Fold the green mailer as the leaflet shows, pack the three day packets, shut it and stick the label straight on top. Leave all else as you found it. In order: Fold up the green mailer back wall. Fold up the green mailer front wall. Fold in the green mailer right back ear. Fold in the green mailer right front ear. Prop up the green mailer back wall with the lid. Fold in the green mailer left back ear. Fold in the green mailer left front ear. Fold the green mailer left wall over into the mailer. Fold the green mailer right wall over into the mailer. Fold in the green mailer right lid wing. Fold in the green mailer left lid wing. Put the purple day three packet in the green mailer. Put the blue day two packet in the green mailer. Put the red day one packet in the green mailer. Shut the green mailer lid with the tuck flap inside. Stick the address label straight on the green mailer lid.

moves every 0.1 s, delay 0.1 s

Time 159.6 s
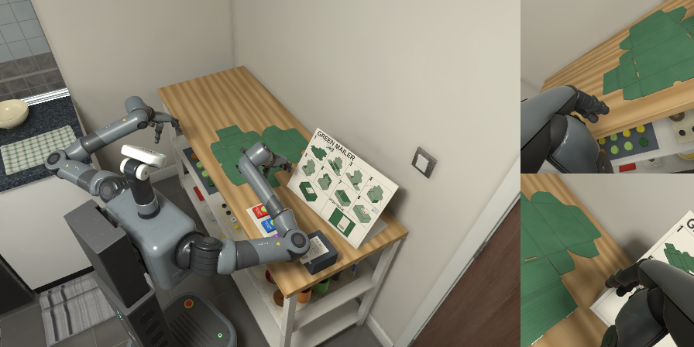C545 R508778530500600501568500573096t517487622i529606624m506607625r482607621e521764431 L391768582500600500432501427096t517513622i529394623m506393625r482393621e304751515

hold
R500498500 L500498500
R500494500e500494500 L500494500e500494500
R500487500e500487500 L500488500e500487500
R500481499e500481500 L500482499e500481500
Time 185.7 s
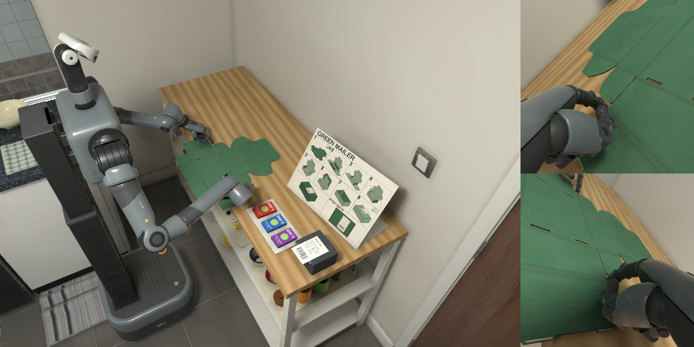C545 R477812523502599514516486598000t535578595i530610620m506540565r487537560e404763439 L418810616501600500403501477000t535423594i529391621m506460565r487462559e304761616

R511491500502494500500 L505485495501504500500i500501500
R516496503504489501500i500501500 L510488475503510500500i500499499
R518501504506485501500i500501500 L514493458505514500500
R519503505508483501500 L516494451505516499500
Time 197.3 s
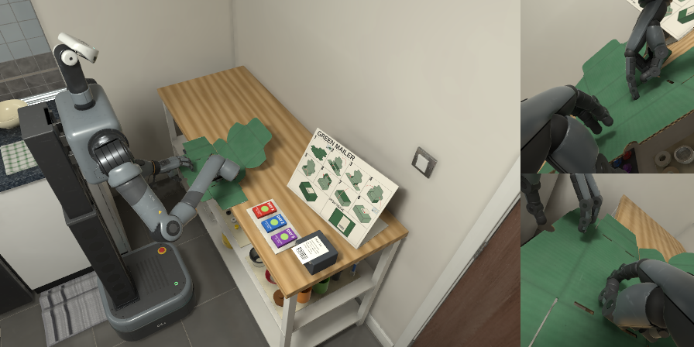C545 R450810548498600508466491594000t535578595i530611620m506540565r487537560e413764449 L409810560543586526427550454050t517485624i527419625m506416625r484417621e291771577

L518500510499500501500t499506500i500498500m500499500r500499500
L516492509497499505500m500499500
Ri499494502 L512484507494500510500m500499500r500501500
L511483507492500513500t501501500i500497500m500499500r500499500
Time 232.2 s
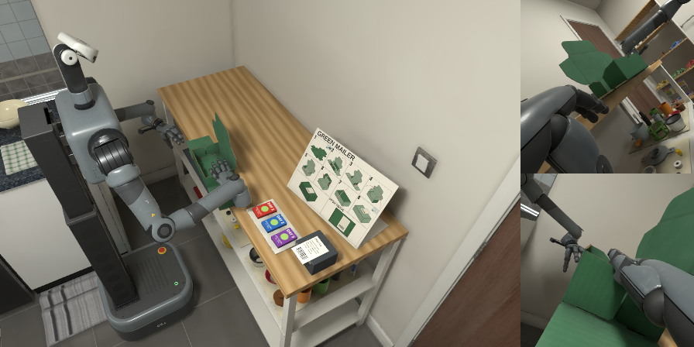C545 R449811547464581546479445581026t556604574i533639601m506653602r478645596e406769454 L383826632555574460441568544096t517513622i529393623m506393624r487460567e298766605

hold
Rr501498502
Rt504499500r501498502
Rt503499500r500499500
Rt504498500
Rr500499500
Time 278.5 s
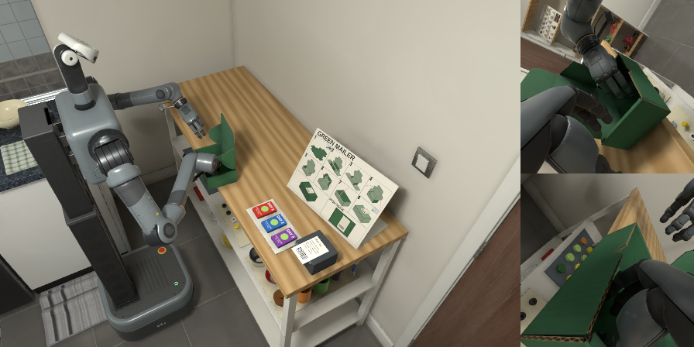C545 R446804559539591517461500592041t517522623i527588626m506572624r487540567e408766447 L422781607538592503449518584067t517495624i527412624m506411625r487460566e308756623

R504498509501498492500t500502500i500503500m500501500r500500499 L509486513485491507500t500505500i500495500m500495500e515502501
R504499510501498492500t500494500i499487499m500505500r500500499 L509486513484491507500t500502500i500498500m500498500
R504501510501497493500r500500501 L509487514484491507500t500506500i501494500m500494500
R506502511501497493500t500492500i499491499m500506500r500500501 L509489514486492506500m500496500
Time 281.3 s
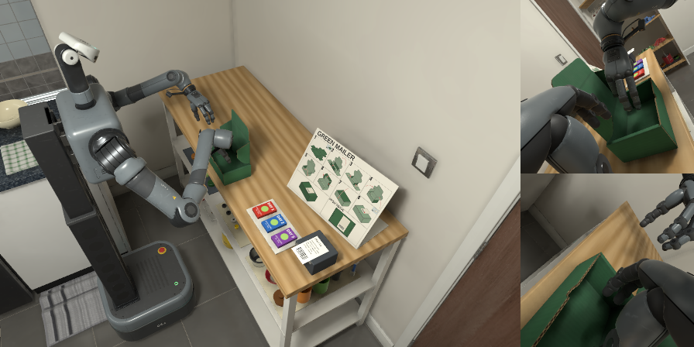C545 R452785569520597514453497588071t517503623i528591624m506591624r487540567e428756459 L428773615525594476431535563083t517503624i528404624m506404625r487460566e317756625

R508497449t500497500i500503500m500503500
R512499446500501500500t500498500i500502500m500501500
R518500447500505500500t500495500i500505500m500505500e482491460
R522500450500510501500t500498500i500501500m500502500e480492464
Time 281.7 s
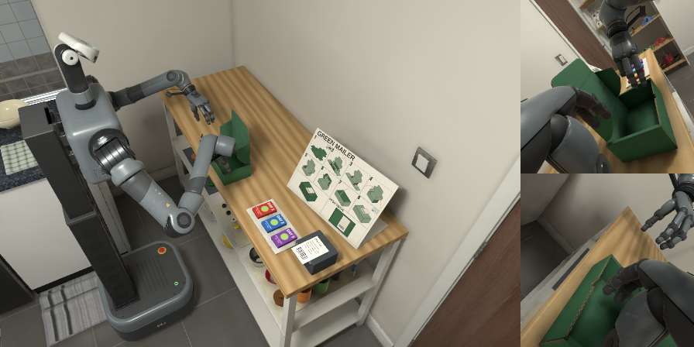C545 R455784550519597513453497588077t517500623i528593624m506593624r487540567e424753445 L428772614525594476431535563083t517503624i528404624m506404625r487460566e317756625

R525501454500512501500t500495500i500505500m500505500e481491469
R526501457499513500500t500498500i500502500m500502500e483491474
R526501462499516500500t500496500i500504500m500504500
R526501466499519500500t500498500
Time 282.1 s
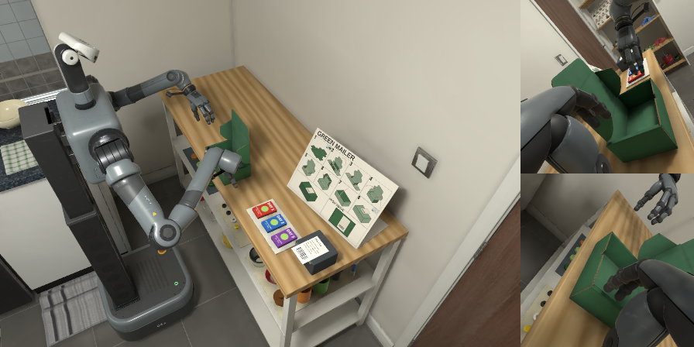C545 R467784527521597509471497596086t516495623i528598625m506598624r487540567e414749429 L428773614525594476431535563083t517503624i528404624m506404625r487460566e317756625

R526500470500520499500t500498500i500502500m500503500
R526500472500519499500t501499500i500502500m500502500
R526501472499519500500t501499500m500502500
R526501472499520500500t500498500i500501500m500502500
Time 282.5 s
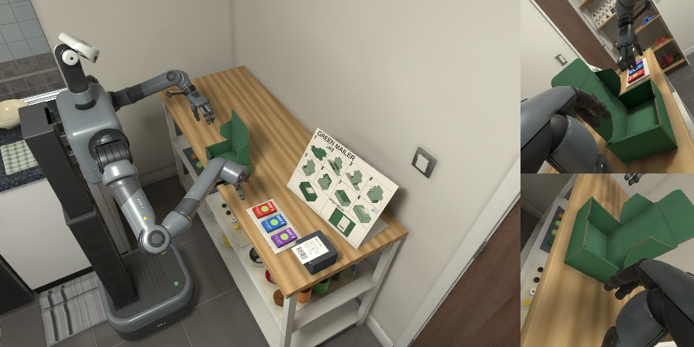C545 R478784514522597503500497600092t517492623i529602624m506601624r487540567e409748424 L428772614525594476431535563083t517503624i528404624m506404625r487460566e317756625

R525501472500520499500i500501500
R525500472500519499500t500499500m500502500
R526500472499519500500i500501500
R526500472499520500500t500499500i500501500m500502500
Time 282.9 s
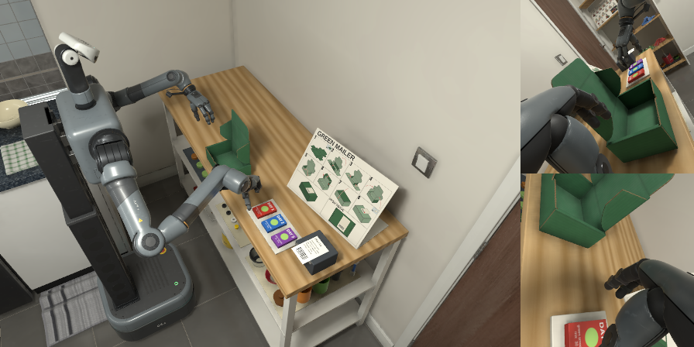C545 R489785501522597496529497596096t517491623i529603624m506603624r487540567e406748423 L428772614525594476431535563083t517503624i528404624m506404625r487460566e317756625

R526501472500520499500
R525501472500519499500t500498499i500501499e497507505
R526500472499519499500m500501500
R526500472499520500500i500502499m500502500
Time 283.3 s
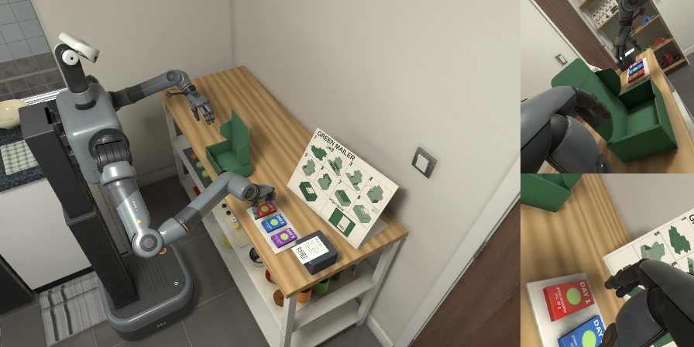C545 R499785490520597491553497585096t517489623i529604624m506605624r487540567e405750424 L428772614525594476431535563083t517503624i528404624m506404625r487460566e317756625

R526501472500520500500t500499500
R526500472500519499500
R526500471499519499500i501505498m500501500
R525500473499518499500
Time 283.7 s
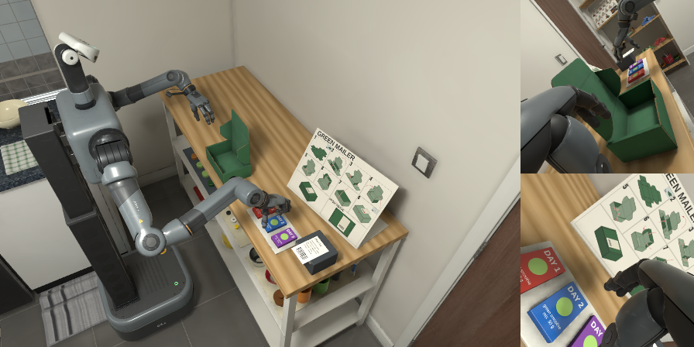C545 R511785476516598485577497563096t516488622i529601625m506606625r487540567e408751427 L428773614525594476431535563083t517503624i528404624m506404625r487460566e317756625

R515501484500511499500
R505500495500504500500
hold
hold
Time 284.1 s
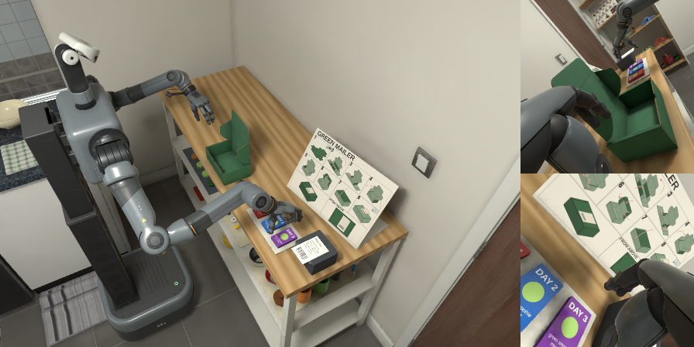C545 R517785470514598482586497552096t516488622i529602625m506607625r487540567e410752429 L428773614525594476431535563083t517503624i528404624m506404625r487460566e317756625

hold
hold
R499500500
L499499499
hold
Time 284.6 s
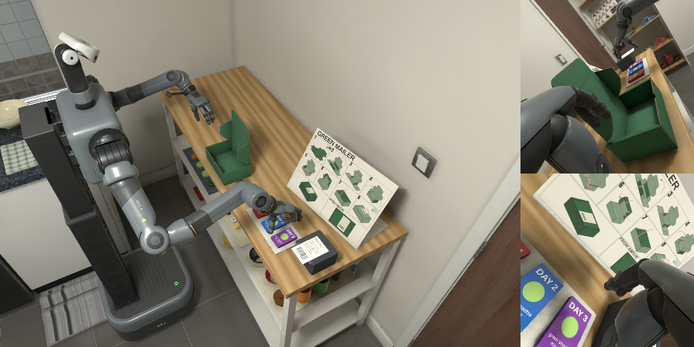C545 R516785470514597482585497552096t516488622i529602625m506607625r487540567e409752429 L428772614525594476431535563083t517503624i528404624m506404625r487460566e317756625

L499500500
hold
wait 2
Rr500499504
Rr500501524
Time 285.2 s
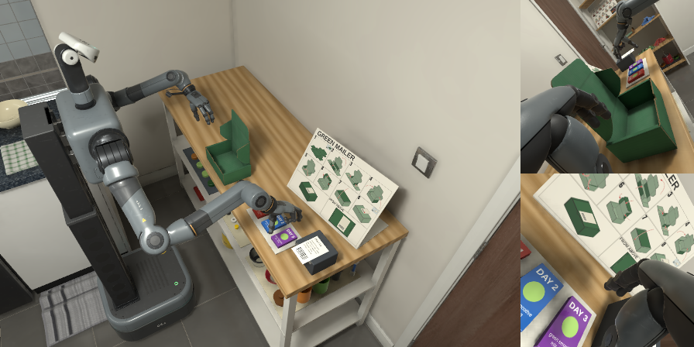C545 R516785470514597482585497552096t516488622i529602625m506607625r487540567e409752429 L428772614525594476431535563083t517503624i528404624m506404625r487460566e317756625

Rr499528549
Rr496555548
Rr495563526
Rr497535506
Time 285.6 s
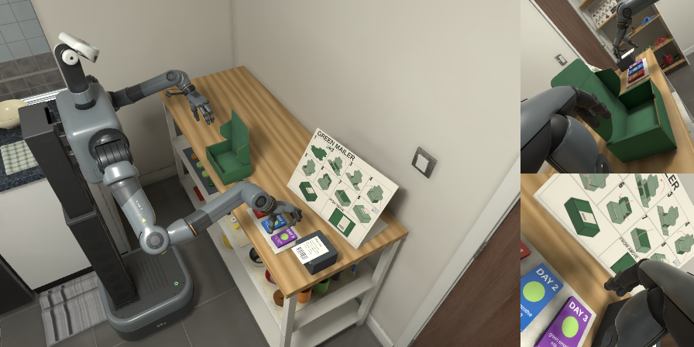C545 R516785470514597482585497552096t516488622i529602625m506607625r485577622e409752429 L428772614525594476431535563083t517503624i528404624m506404625r487460566e317756625

Rr499516498
Rr499507499
R499509501
R499525501500501500500
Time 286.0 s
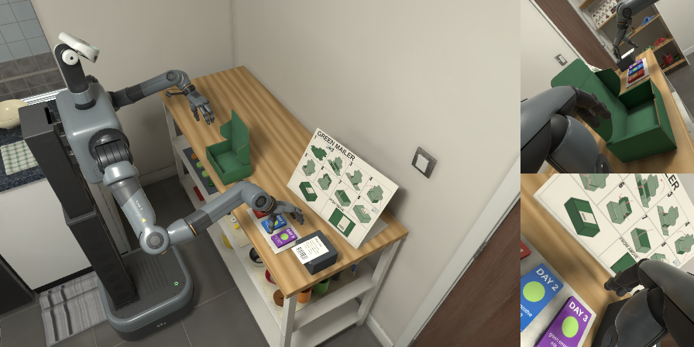C545 R516785470514597482585497552096t516488622i529602625m506607625r482604622e409752429 L428772614525594476431535563083t517503624i528404624m506404625r487460566e317756625

R498535501500502500500
R499534501
R499529501
R499525501
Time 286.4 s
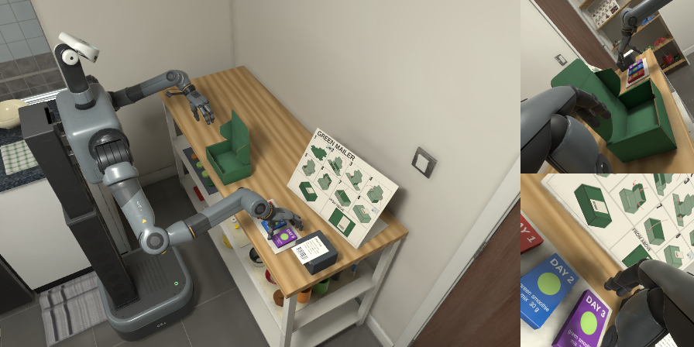C545 R516799471513598482586498550096t516488622i529602625m506607625r482606622e407756432 L428772614525594476431535563083t517503624i528404624m506404625r487460566e317756625

R499517500
R500508500
hold
hold
